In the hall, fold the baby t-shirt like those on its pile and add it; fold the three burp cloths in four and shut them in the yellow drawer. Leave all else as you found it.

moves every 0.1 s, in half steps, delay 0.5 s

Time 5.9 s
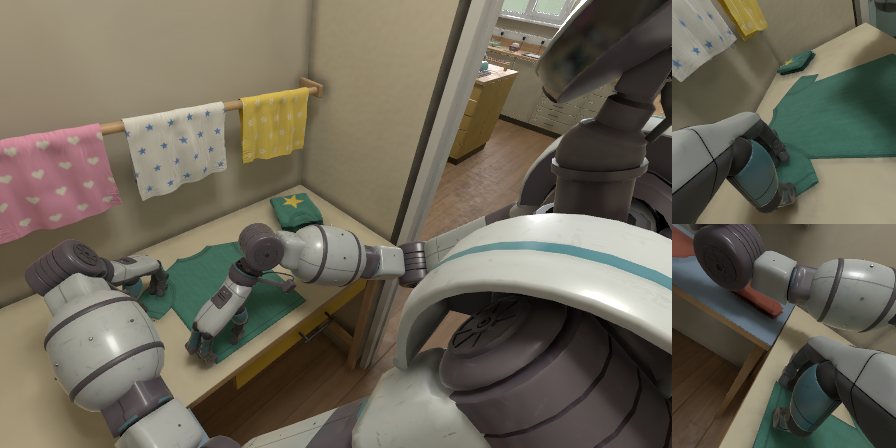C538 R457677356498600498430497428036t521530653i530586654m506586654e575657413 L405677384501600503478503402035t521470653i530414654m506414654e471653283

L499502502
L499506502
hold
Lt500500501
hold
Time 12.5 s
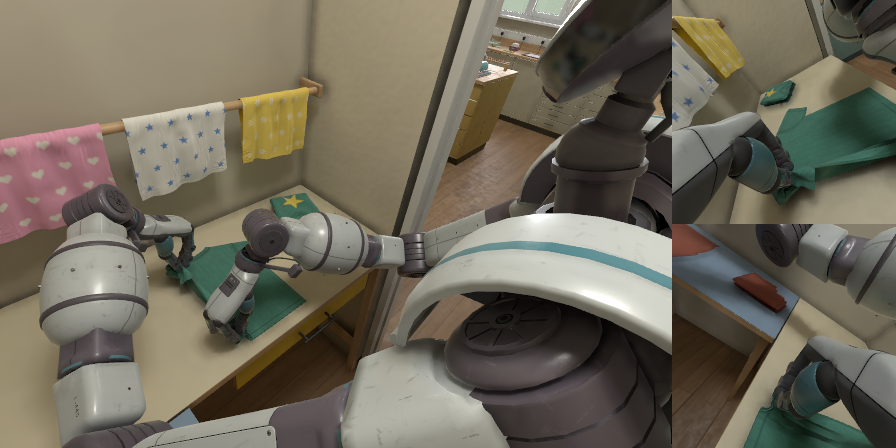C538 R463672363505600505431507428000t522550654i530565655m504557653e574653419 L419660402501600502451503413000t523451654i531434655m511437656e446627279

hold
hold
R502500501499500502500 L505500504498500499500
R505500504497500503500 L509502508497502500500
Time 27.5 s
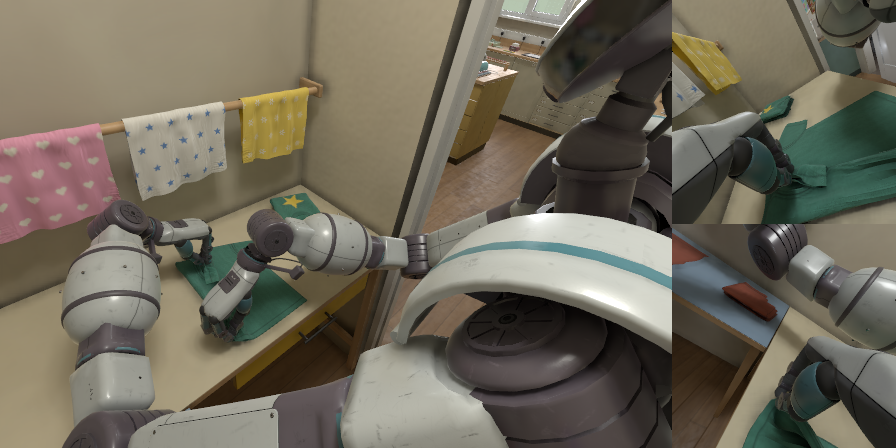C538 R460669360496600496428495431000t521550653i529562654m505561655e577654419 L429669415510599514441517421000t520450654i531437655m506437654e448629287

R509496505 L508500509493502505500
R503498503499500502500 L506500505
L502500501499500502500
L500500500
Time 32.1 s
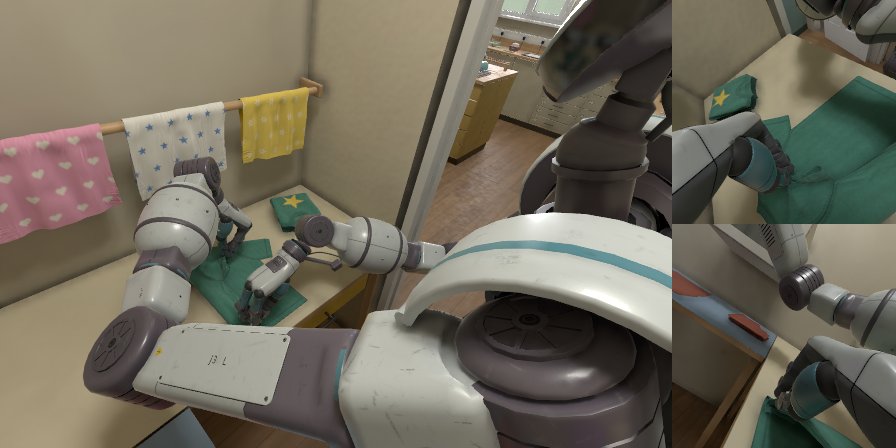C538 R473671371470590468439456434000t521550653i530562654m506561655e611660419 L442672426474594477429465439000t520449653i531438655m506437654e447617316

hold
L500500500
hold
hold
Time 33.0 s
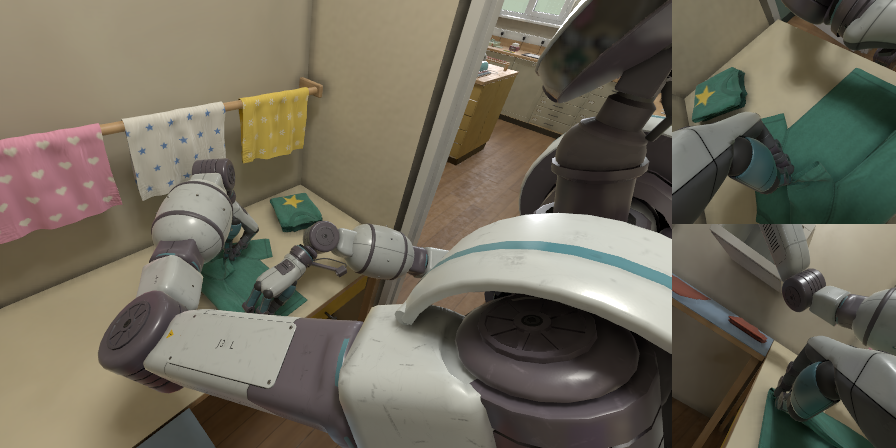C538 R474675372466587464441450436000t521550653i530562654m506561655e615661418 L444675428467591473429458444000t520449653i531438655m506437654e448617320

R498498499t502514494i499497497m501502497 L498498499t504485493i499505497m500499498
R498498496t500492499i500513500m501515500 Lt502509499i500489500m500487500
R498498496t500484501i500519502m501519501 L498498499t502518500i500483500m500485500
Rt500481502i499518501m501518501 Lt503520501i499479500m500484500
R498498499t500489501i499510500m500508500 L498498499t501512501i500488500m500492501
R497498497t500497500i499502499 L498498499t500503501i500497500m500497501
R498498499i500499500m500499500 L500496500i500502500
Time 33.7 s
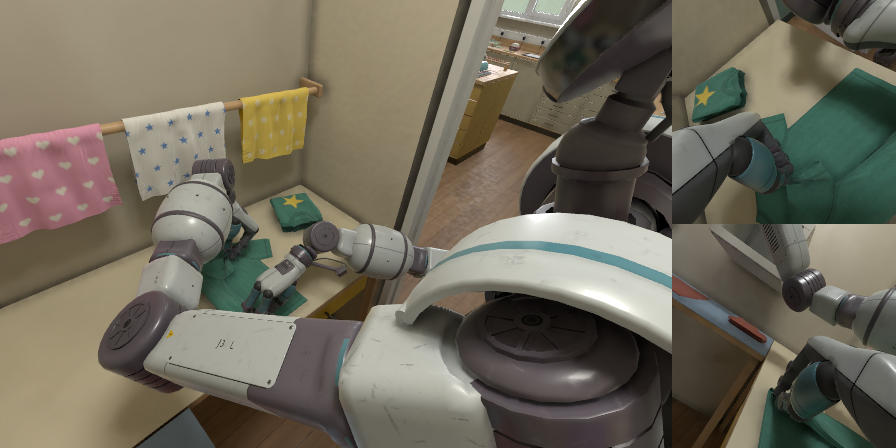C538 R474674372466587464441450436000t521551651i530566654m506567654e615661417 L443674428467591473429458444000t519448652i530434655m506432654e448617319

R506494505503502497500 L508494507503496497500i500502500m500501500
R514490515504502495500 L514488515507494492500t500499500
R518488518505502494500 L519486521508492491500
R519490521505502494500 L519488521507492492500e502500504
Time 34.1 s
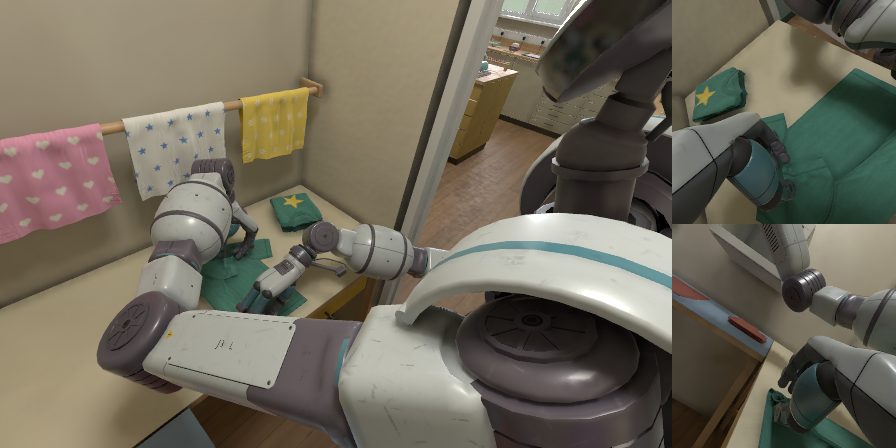C538 R474674372466587464441450436028t521534653i530583654m506582654e614662417 L443674427467591473429458444029t522467653i530417655m506418655e448617319

R519490521505500494500 L520488520507492492500
R517488517505500494500 L516486519507492492500
R514490515504502495500 L514490515507494492500
R512492513504502495500 L511494512507494495500
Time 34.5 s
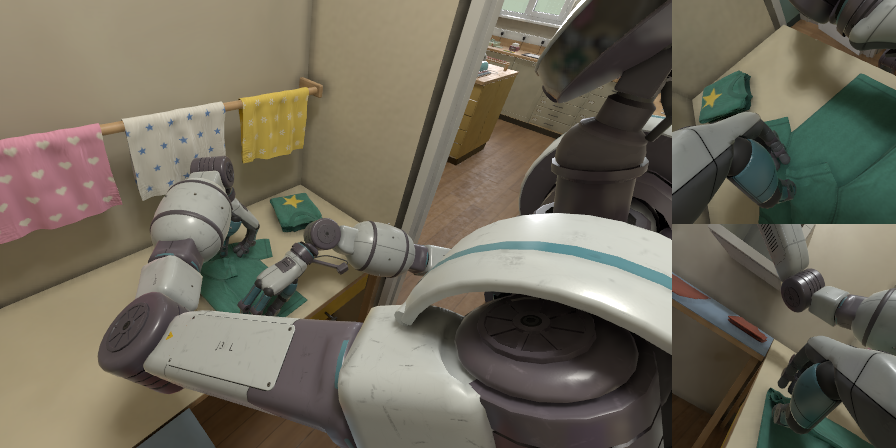C538 R476672374468589467439453436027t521534653i530582655m506582655e616660420 L446672430472593475430463439027t521466654i530418655m506418655e449617320

R514492515507502492500 L512496513507494495500
R516490519509502492500 L516492519508492494500
R522492524511502491500 L519492524511490491500
R525492527510504488500 L522494527511488491500
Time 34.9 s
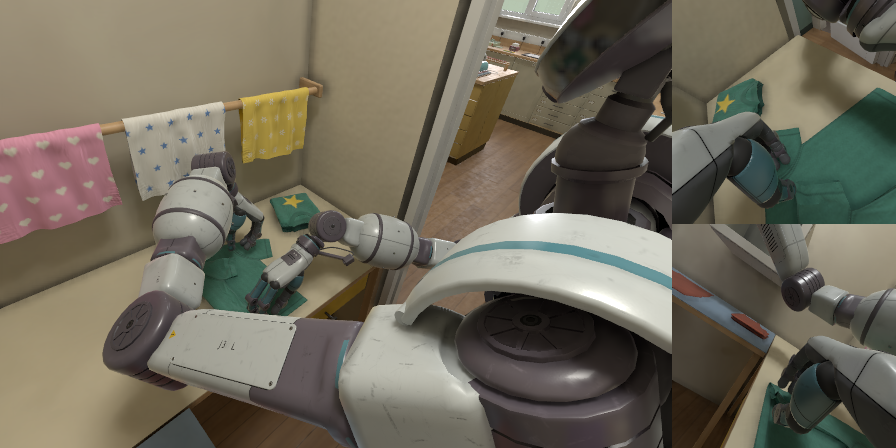C538 R480670378471591470437458435027t521534653i530581655m506582655e618658424 L449669434478595478431469434027t521466654i530418655m506418655e449618321

R526492528512504486500 L523496528511486491500
R526496528512504486500 L525498527512486489500
R526498528512504486500 L523502528513488490500
R526502528512504486500 L525504529513488490500
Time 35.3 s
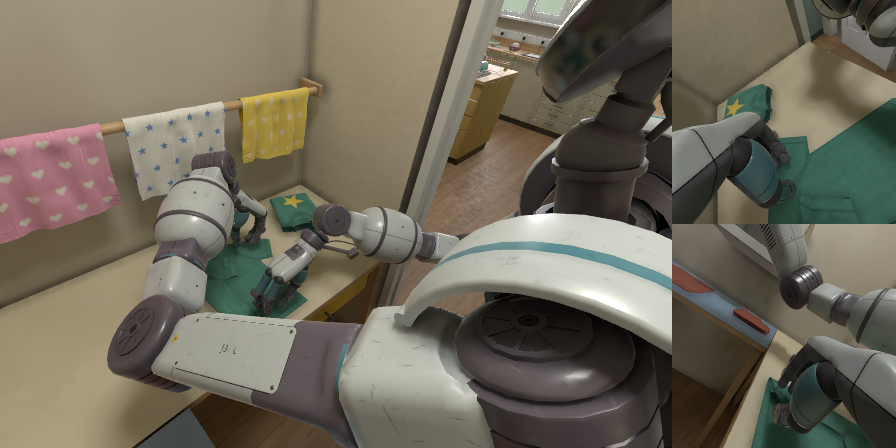C538 R484669382476594476433466434027t521534653i530581655m506582655e619655428 L453668438484597483434477428027t521466654i530418655m506418655e451620320

R528504529513502488500 L526506531512488492500
R526510528512502486500 L529512530512488492500
R525514527510504488500e508490509 L528516529512488492500
R523514522509502489500 L523518525511488494500
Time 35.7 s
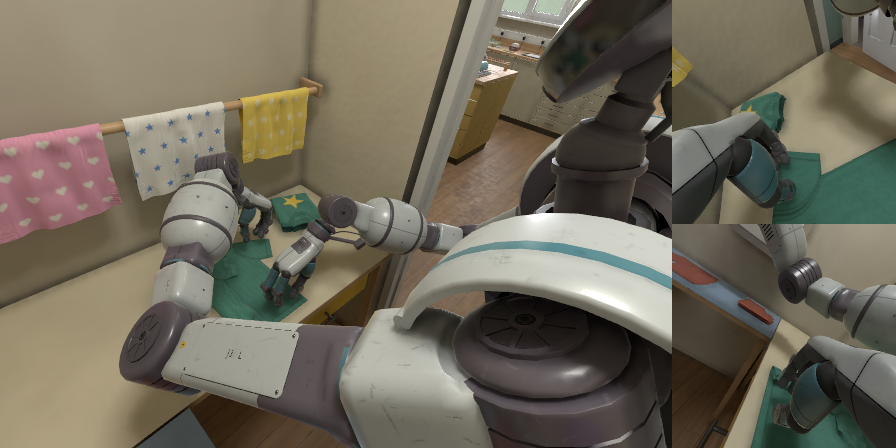C538 R490668389484598485428478434027t521534653i530581655m506582655e621651433 L458668444493599490440488421027t521466654i530418655m506418655e453624321

R517510517507502492500 L514512520508492497500
R511508512505502494500 L512510513507496498500
R506506505 L506506508504498498500
R503502503
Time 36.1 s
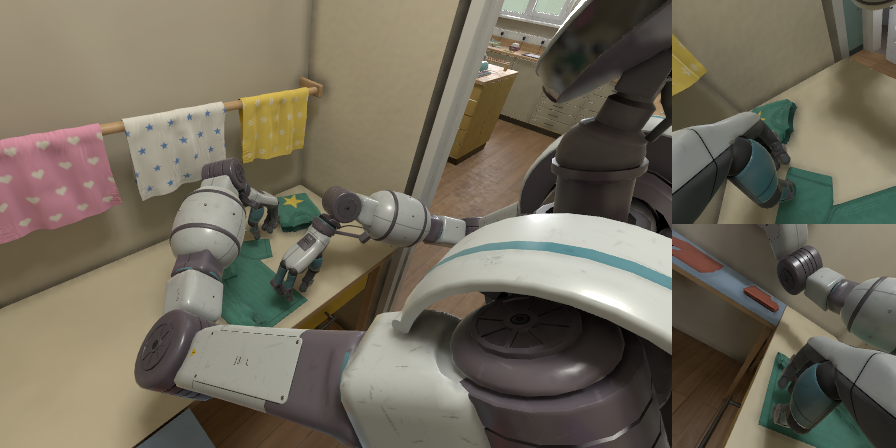C538 R496670395493600494425491434027t521534653i530581655m506582655e623647437 L465670451500600498447498415027t521466654i530418655m506418655e458629321

hold
hold
R500504500 L500504500
R500510500 L500510500
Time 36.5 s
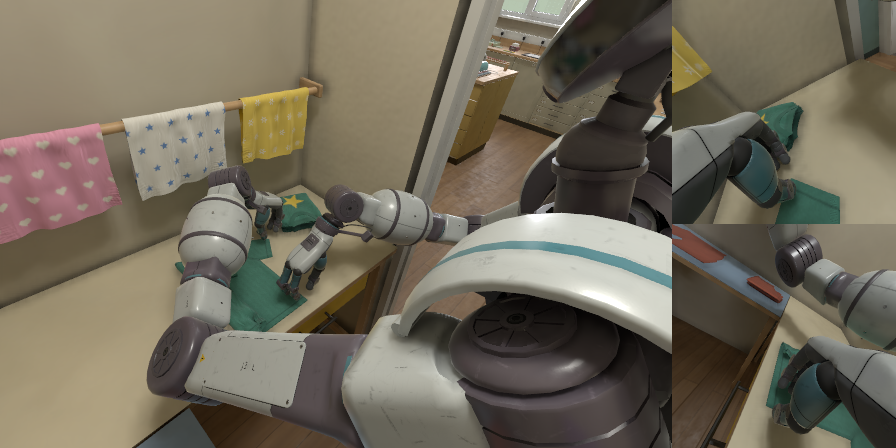C538 R499672398497600498424496435027t521534653i530581655m506582655e624646438 L467672454502600502451503413027t521466654i530418655m506418655e460632321

R503514500501500498500 L500516500499500502500
R503518500 L500518500
R504518501501500498500 L500518500
R504520501 L500520497
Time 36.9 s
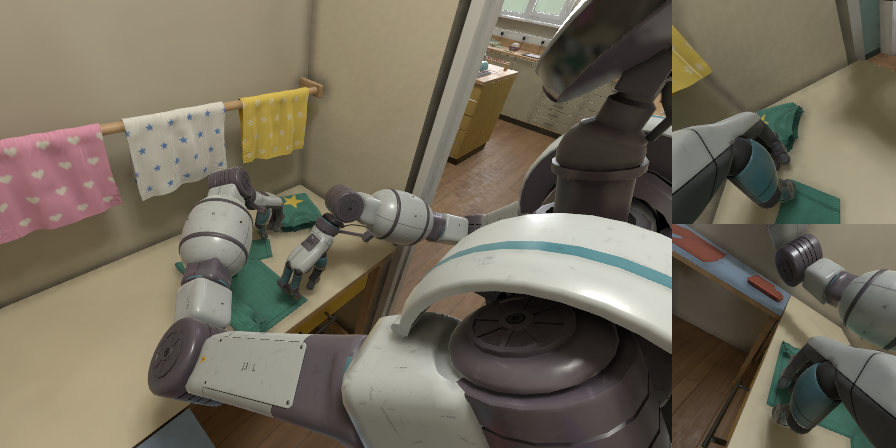C538 R499672398497600498424496435027t521534653i530581655m506582655e624646438 L467672455502600503451503413027t521466654i530418655m506418655e460632321

R503516500 L498516499497500500500
R501512498 L498512499
R500506500501500498500 L500508500
hold
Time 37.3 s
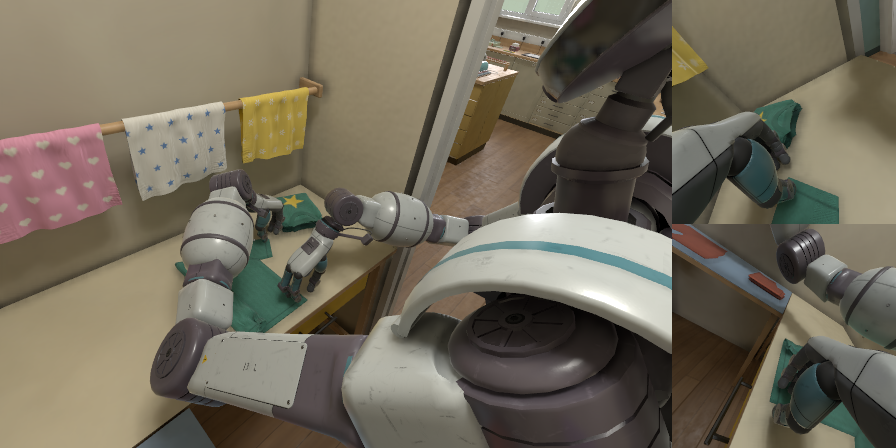C538 R499675398498600499424498435027t521534653i530581655m506582655e625647437 L467676455501600502451503413027t521466654i530418655m506418655e461633321

hold
Rt500501501 Lt501500500
Ri500498500m500498500 Lt501498500i500503500m500502500
R498506499t500504500i500495500m500495500 L497508497t500495500i500506500m500505500
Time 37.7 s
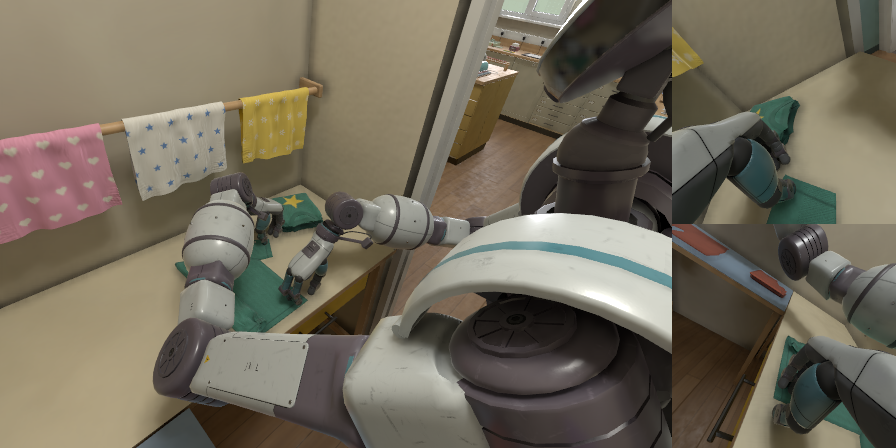C538 R500677398498600499424498435027t521534653i530581655m506582655e626647437 L467678454501600501451501413026t521465653i530418655m506418655e461633321

R497506497t500506500i500494500 L495508496i500506500m500505500
R494506498i500494500m500495500 L495508496t500495500i500506500m500505500
R494506498t501506500i500494500m500495500 L495508496t500495500i500506500m500505500
R494506498t501507500i500494500m500495500 L495508496t500495500i500506500m500505500
R494506498t500507499i500494500m500495500 L498508496t500495500i500507500m500506500
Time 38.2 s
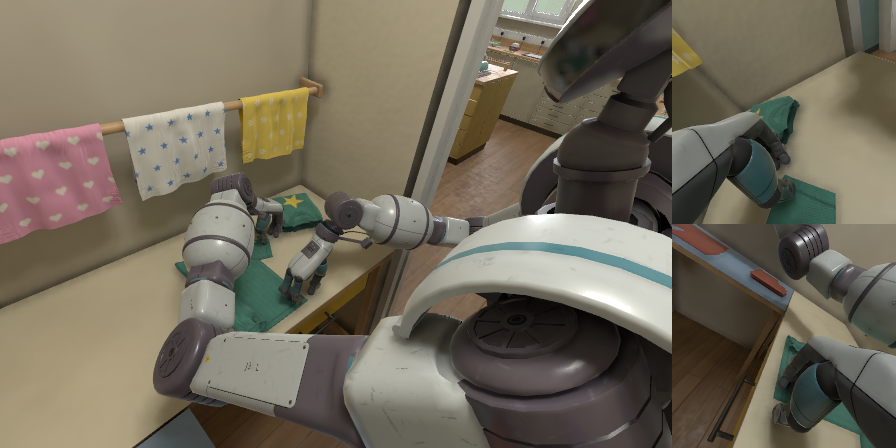C538 R500677398499600499424499435025t521535654i530580655m506580654e625647437 L467678454501600501451501413024t521465653i530420655m506419655e461633321

R494506498t500508499i500494500m500495500 L498508496t500494500i500507500m500506500
R494506498t500507499i500493499m500495500 L495508496t500494500i500507500m500506500
R494506498t500505500i500493500m500495500 L495508496t501494500i500507499m500506500
R496506499t500504500i500494499m500495500 L497508497t500494500m500506500
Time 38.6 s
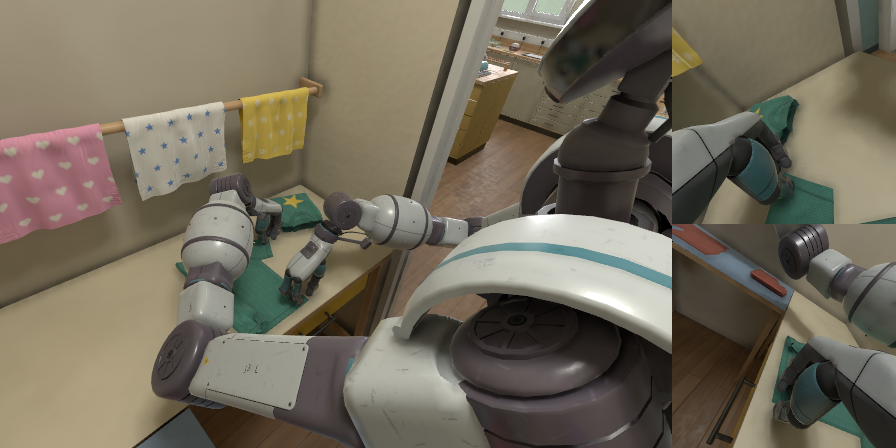C538 R499677397499600499424499435014t521539654i530573655m506574655e624647437 L466678453501600501451501413012t521459654i530428655m506426655e461633320

Rt500504500m500495500 L498508499t500494499m500505499
Rt500506500m500495500 Lt500494499m500501499
Rt500507500 Lt502483494i499511496m500504497
Rt501509497i500495498m500498499 Lt504470487i498520491m501509495
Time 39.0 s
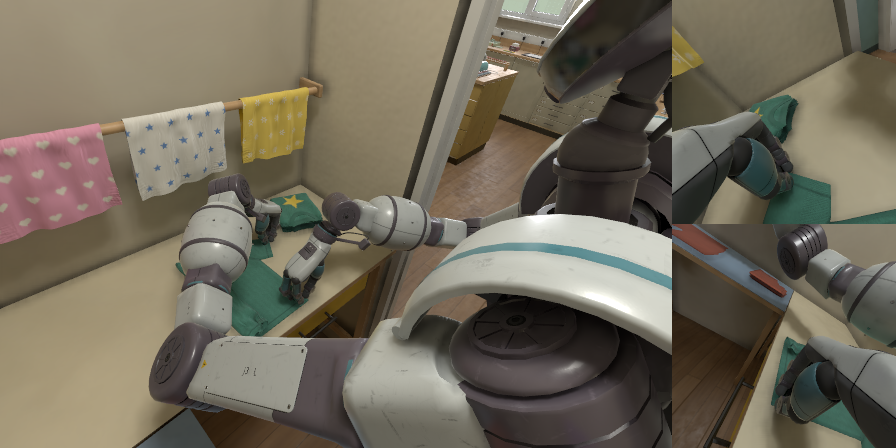C538 R498677396499600499424498435000t521547653i530566655m506568655e623648436 L466678452501600501451501413000t521453654i530436655m506433655e461633319

Rt502524491i499484494m500493496 Lt506460481i498527487m501512494
Rt505537482i498474488m501488493 Lt507462481
R498506499t506539480i498472486m501488493 L499506502i497524488
R498502499 L497500500
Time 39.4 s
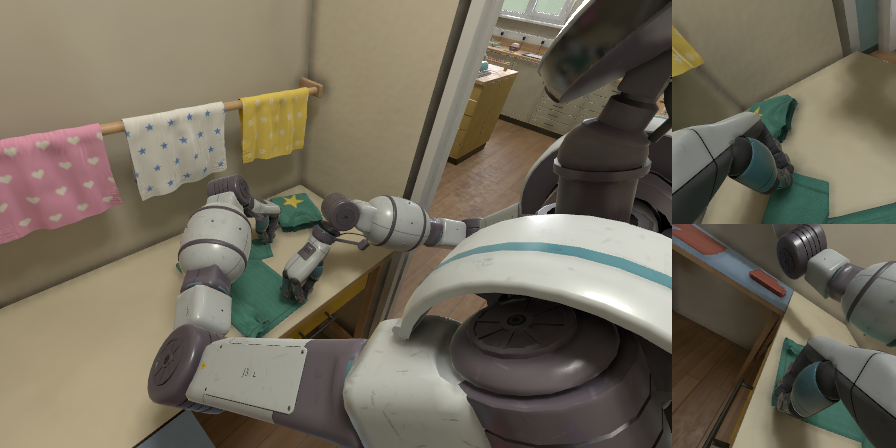C538 R498677396499600499424499435000t521549654i530563655m506562655e623648436 L466678452501600501451501413000t520451654i530438655m506438654e461633319

R498496499500498500500 L494492500503500500500
R497488497501496498500m503491495 L493480499e488492492
R494482495503496497500 L491470495504500498500
R492480493504496495500 L489466491
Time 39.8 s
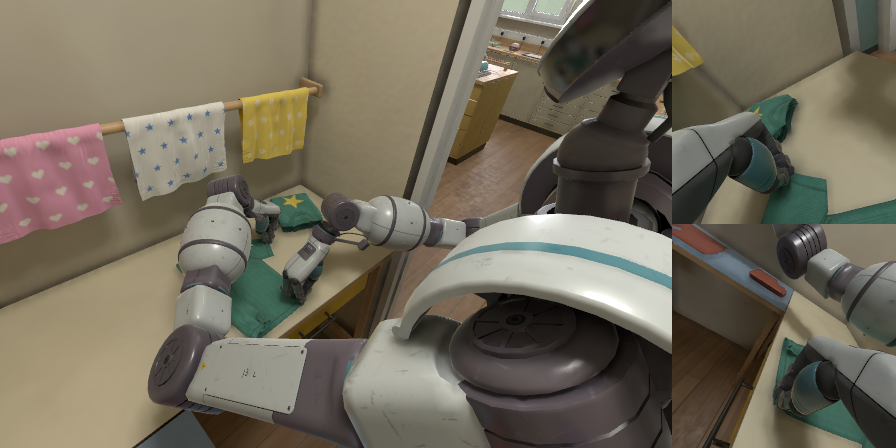C538 R498677396499600499424499435000t520553653i530562655m506559653e623648436 L466678452501600501451501413000t519448653i530440654m506441653e461633319

R492484493504496495500m499489494 L488470487504500495500
R492486491504498495500t505538481 L485470484507500495500
R491488489504498495500 L480474480507500495500
R492492491504496495500t500499500i499502500m497505501 L482478482505500497500t502501500i500496500m500494501
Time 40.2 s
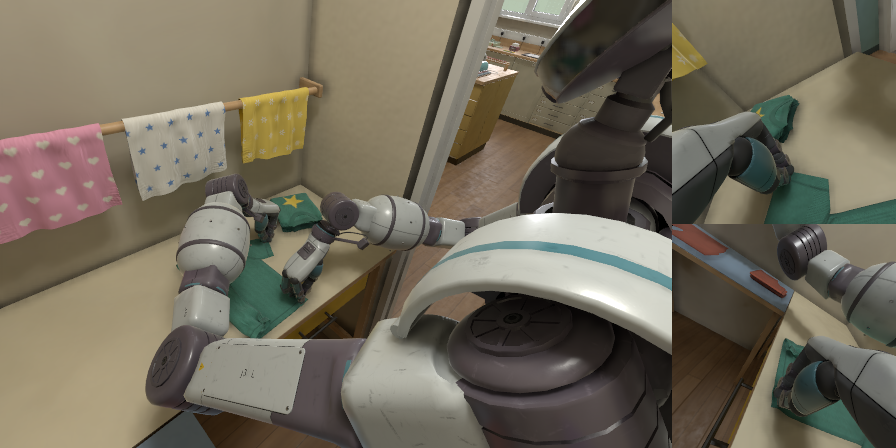C538 R497676396500600500425499433000t520553653i531562655m507559653e620648437 L465675452501600502451503413000t519448653i530439654m506441653e459632317

R492494493504496495500 L487484484504500498500
R495498496m497505501 L492492491
Rt500505498i500496498m499502500 L497498497501500498500t505472489i499518492m501507497
Rt501507497i500495498m499499499
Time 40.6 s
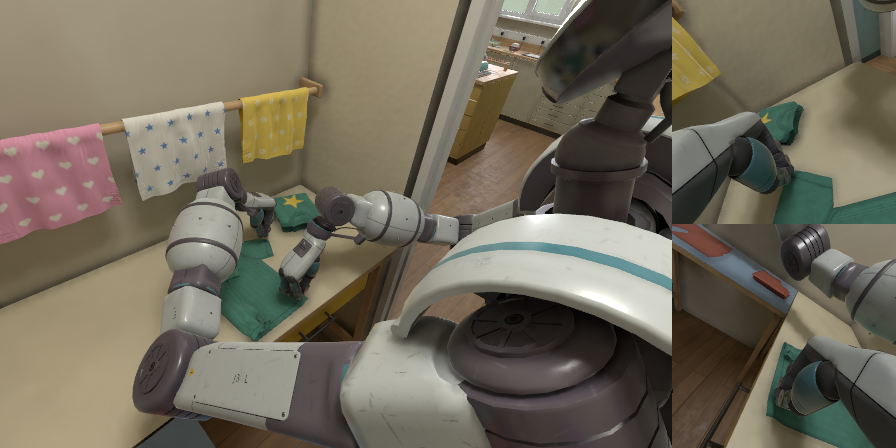C538 R496672394503600503427504432000t522553653i531562655m509559654e615647438 L462668449504600506451507413000t519448653i530439654m506441653e456632313

Rt501505498i500496498m500499499 Lt504481493i497513495m501506498
Rt501503499i500497499m500499500 L500502500t501498499i496501500m500501500
R502500501t501501499i500499499m500501500 Lt501501500i497499500m499499500
R502500504499502502500t501493500i500507501m500508501 L501504498t501508501i501493501m499493501
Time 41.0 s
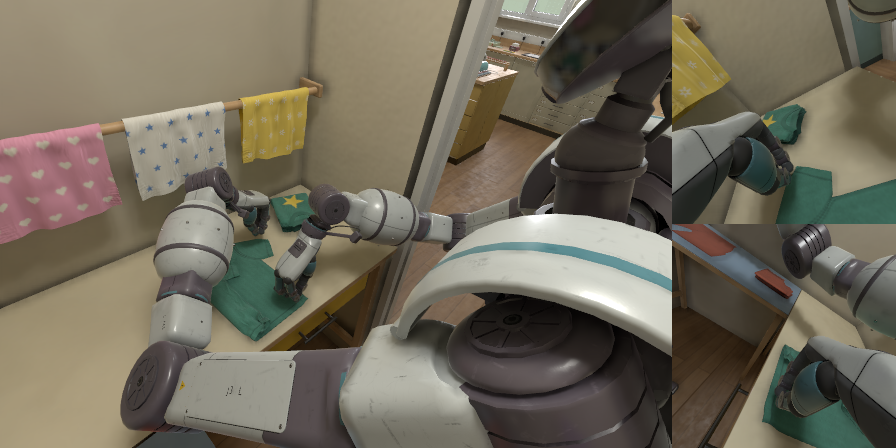C538 R494671393505600505428507431000t520551653i530565655m506564654e612647438 L459665446505599509451510413000t520448653i530435655m506436654e455632310

R505500507497502503500t501481501i501518501m500514501 L504506498497498500500t501519501i501483502m500488501
R510500513496502505500t501475501i501521501m500517500 L507510498496498502500t501524501i502479501m499484501
R511500518495502506500t500482501i500517500m500516500 L508510497496498502500i499484500m500484500
R513500522493504508500t500491500i499509499m500512500 L508514497496498502500i499492499
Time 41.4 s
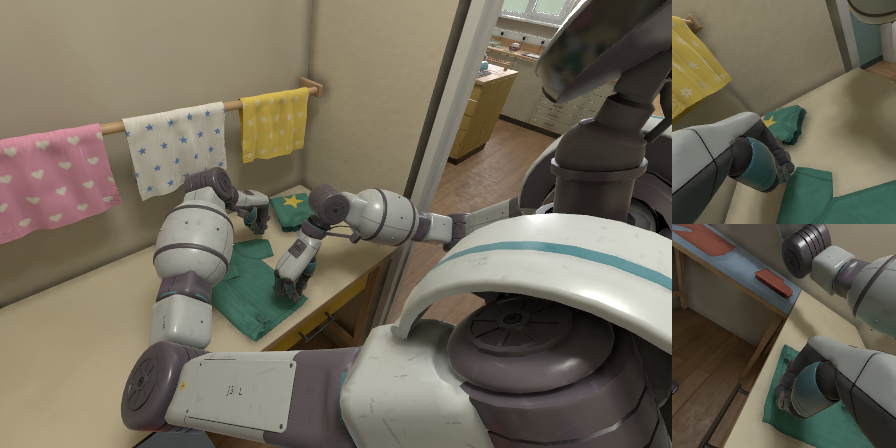C538 R495671393505600505428507431000t520552653i531565655m506563654e612646438 L459665446505599509451511413000t519446652i531436655m506436654e455632310

R512500523493504508500i499503499 L508516497495498503500t501502500i498498499
R513500525493504508500 L507518498495498503500
R513498525493504508500 L507518498495498503500
R514500523493504508500i499500500 L504520498t501499500i499501500m501501500
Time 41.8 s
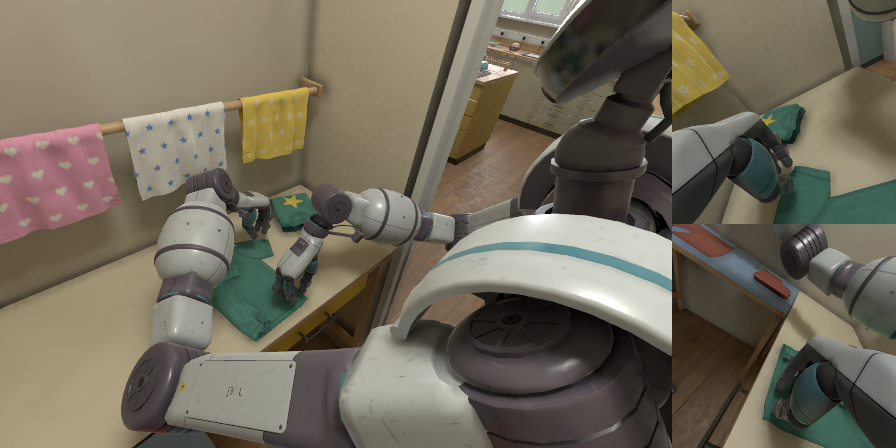C538 R496671395502600503427504432029t521532653i531583656m506579654e616646439 L460667446505600507452509413025t520465653i532418656m505422655e456632310

R513500525493504508500 L504522498497498503500
R513500525492504509500t500501500 L501522498497498503500i500501500
R512500523493504508500 L500522500
R511500520493504508500 L500520500
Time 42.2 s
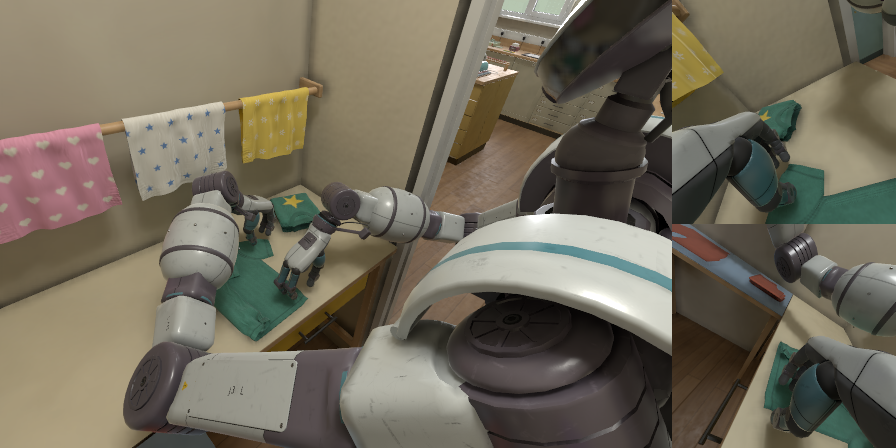C538 R498671400497600498425496434041t521527653i530589655m506588655e624645439 L462670445503600504453505412035t521470653i530414655m505414655e456633311

R511502518495502506500 L500520500
R508502512496502505500 L498516499
R503500508 L500510500
R502500504 L500508500
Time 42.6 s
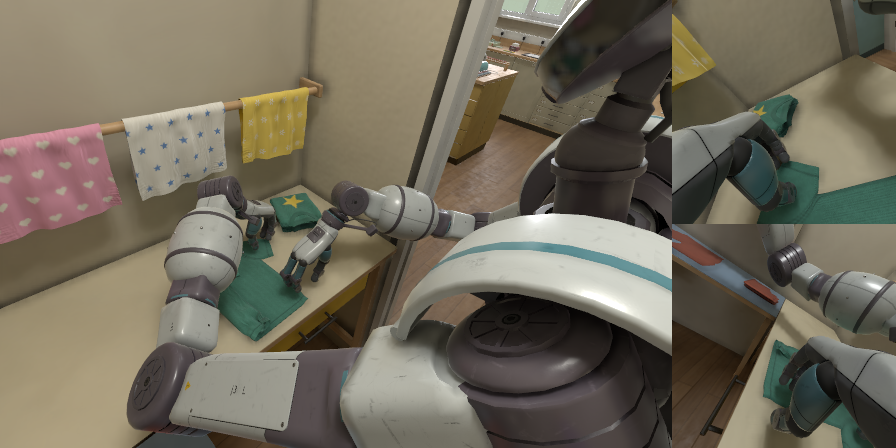C538 R501670405491599493424488436041t521527653i530589655m506588655e632644439 L462675445501600502454502411034t521469653i530415655m506415655e457634311

L498508499498500499500
hold
Lm499499499
Lt500498500i500504500m500503500
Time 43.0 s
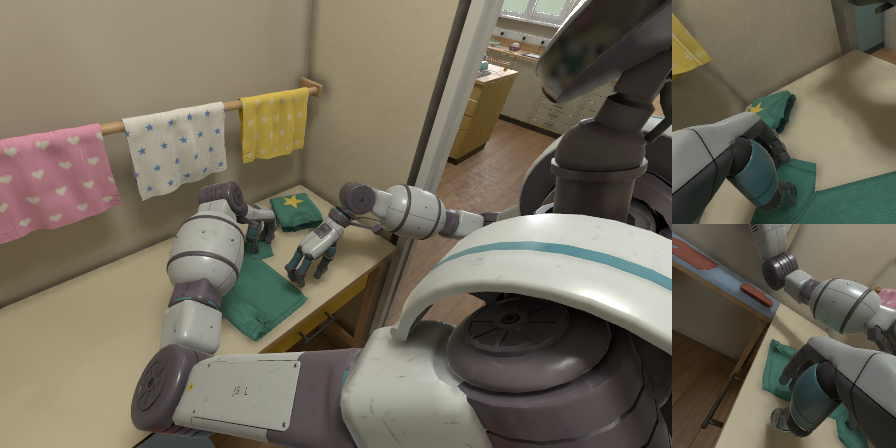C538 R502670408487599490423483438040t521528653i530589655m506588655e637643439 L462678445501600502454502411034t521469653i530415655m506415655e458635311

L498508496t500495500i500506500m500505500
R499500502499500502500 L497508495i500506500
L497508495t500495500i500507500m500506500
L497508495t500495500i500507500m500505500
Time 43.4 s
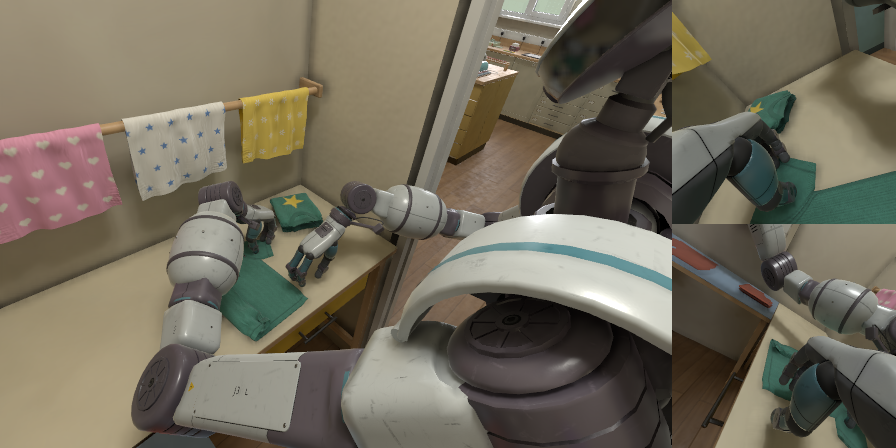C538 R503670408487599490423483438040t521528653i530589655m506588655e637643439 L462678445501600501454502411033t521469653i530415655m506415655e458635311

L495508493t500495500i500507500m500505500
L497508492t500495500i500507500m500506500
L497508492t500495500i500507500m500505500
L495508493t500495500i500508499m500506500
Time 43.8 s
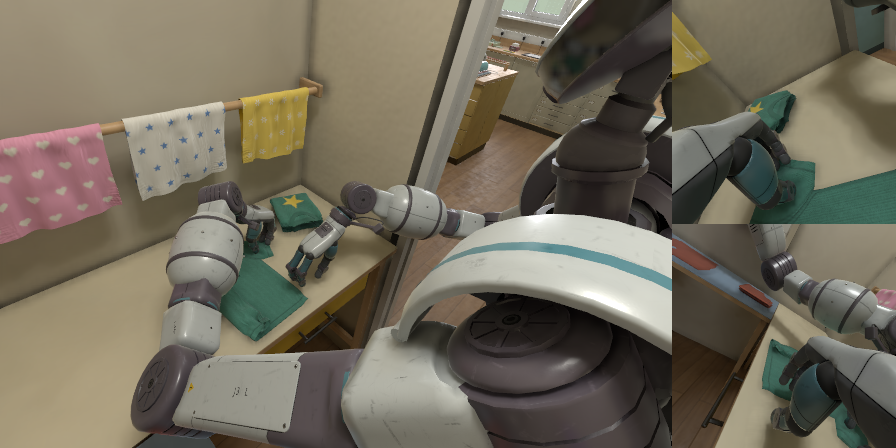C538 R503670408486598489423482438040t521528653i530589655m506588655e637643439 L462678444501600502454502411025t521466653i530420655m506420655e458635310

L495508493t500494500i500508499m500506500
L495508493t500494500i500507499m500506500
L497508495t500494500i500506500m500506500
L497508495t500493499i500502499m500506499
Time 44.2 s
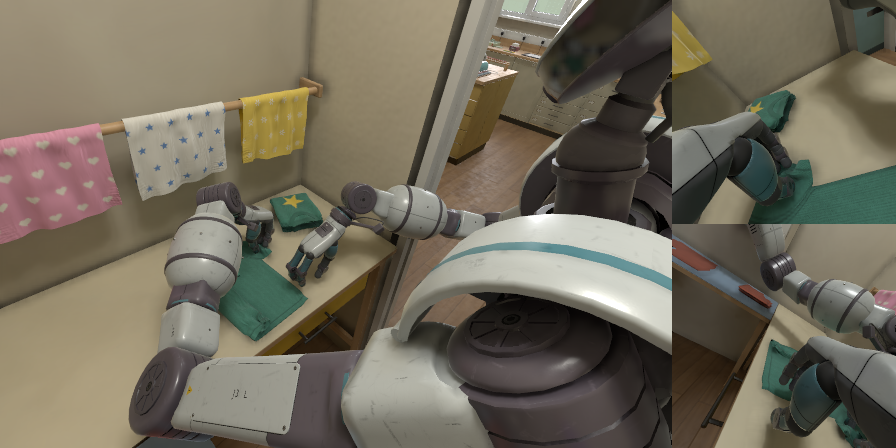C538 R503670408486598489423482438040t521528653i530589655m506588655e637643439 L462678443501600502454502411013t521460653i530428655m506427655e458635309

Lt500492499m500505499
Lt501488496i499510496m500503498
Lt503473490i498520492m501508496
Lt505460482i498528487m501512494
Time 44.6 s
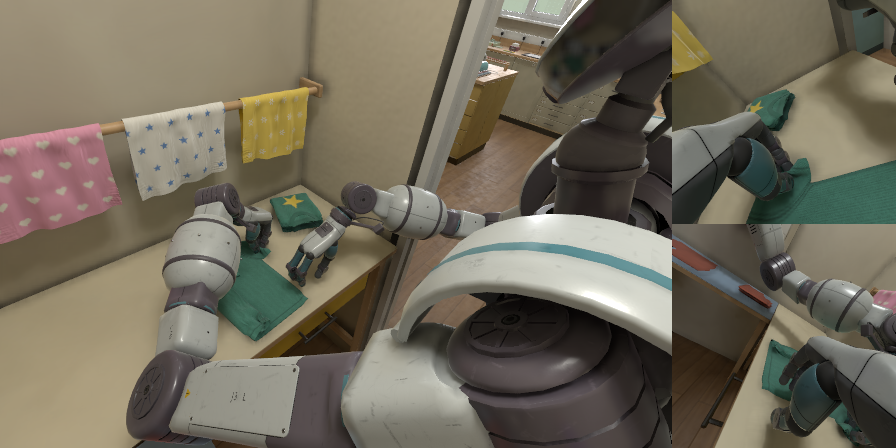C538 R503670408486598489423482438040t521528653i530589655m506588655e637643439 L461678442501600502454502411001t521455654i530434655m506434655e457635308

Lt506458480i500530486m501512494
hold
hold
hold
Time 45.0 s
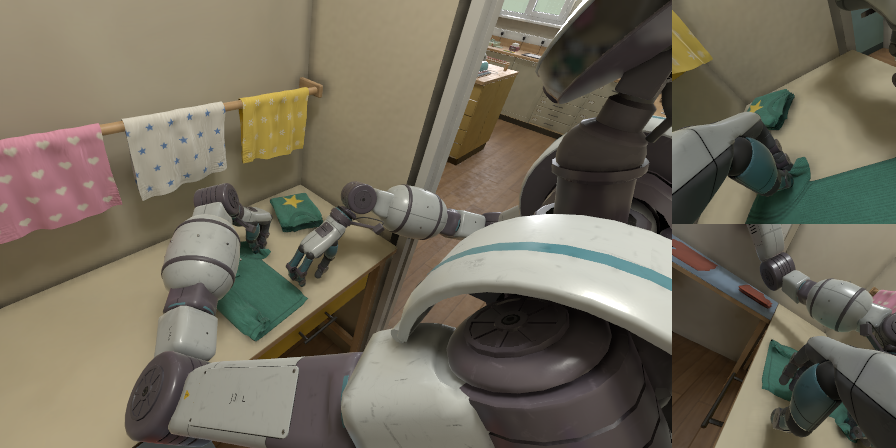C538 R503670408486598489423482438040t521528653i530589655m506588655e637643439 L461678441501600501454502411000t521454654i530436655m506438654e457635308

L500500497i498529486
L498492496
L495480493501502498500
L492468491504502498500
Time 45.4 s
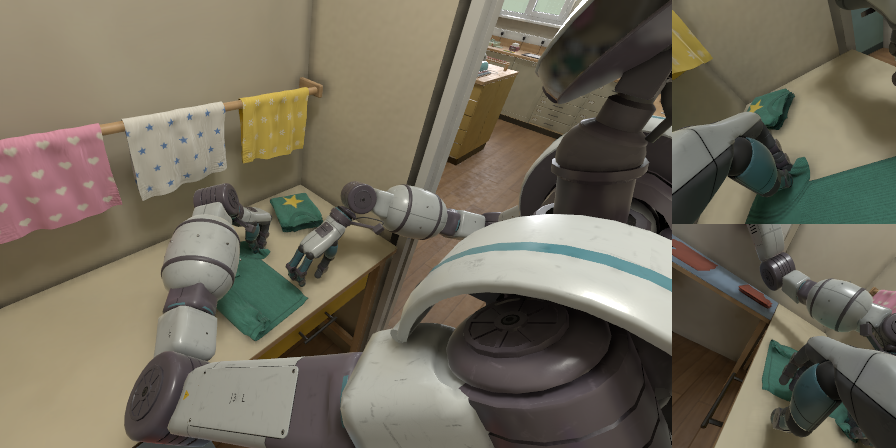C538 R503670408486598489423482438040t521528653i530589655m506588655e637643439 L460678441501600501454502411000t521453654i530436655m507439654e457635308

L490462487504502498500
L487464484
L486466483504502498500
L483472480505504497500
L481478476504504495500
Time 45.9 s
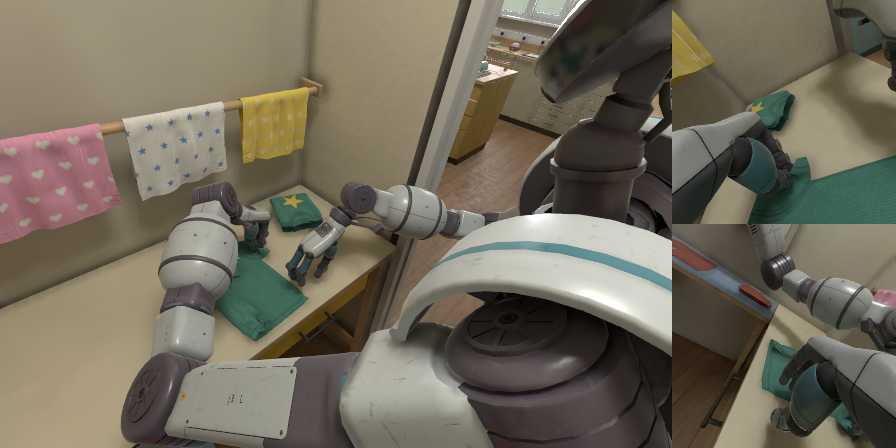C538 R502670408486598489423482438040t521528653i530589655m506588655e637643439 L460674440502600503454503412000t521453654i531436655m507438654e456634306

L478478476504504495500e485488474
L475480473505504497500
L471480470505504497500
L475486468504504495500
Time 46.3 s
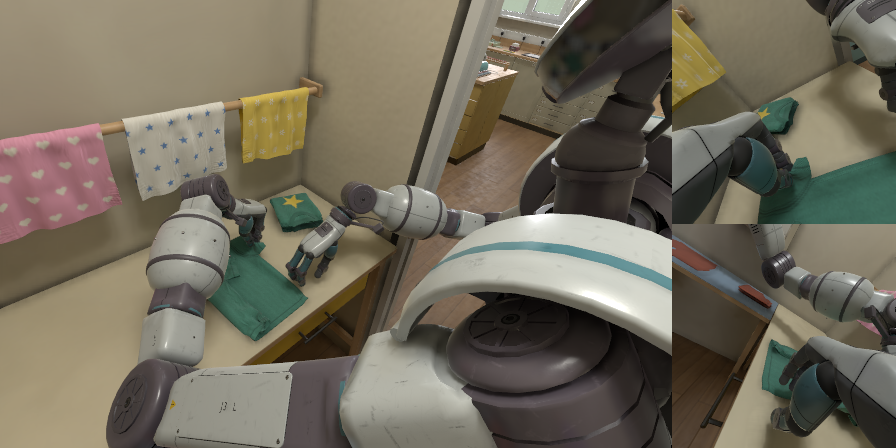C538 R503670408486598489423482438040t521528653i530589655m506588655e637643439 L457667437503600506452506412000t521453654i531436655m507438654e453633302

L475490471504502498500
L481494479504502498500
L486496485
L492500491
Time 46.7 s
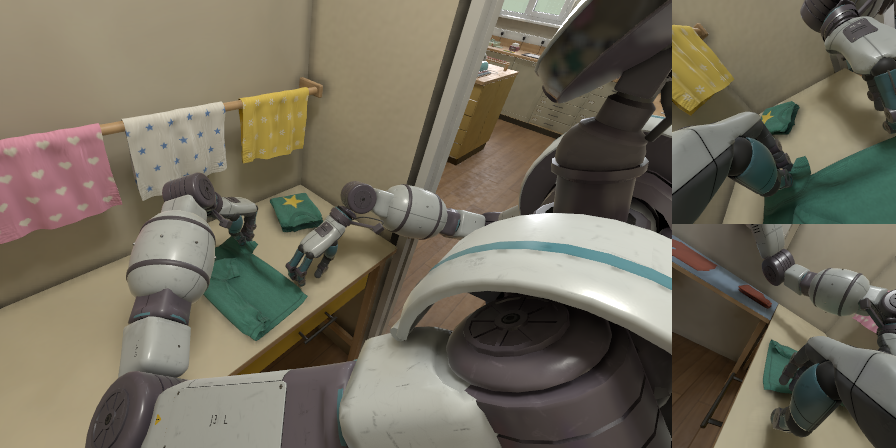C538 R502670408486598489423482438040t521528653i530589655m506588655e637643439 L452662431506599509450511414000t521453654i531436655m507438654e451631296

L497500497
hold
hold
hold
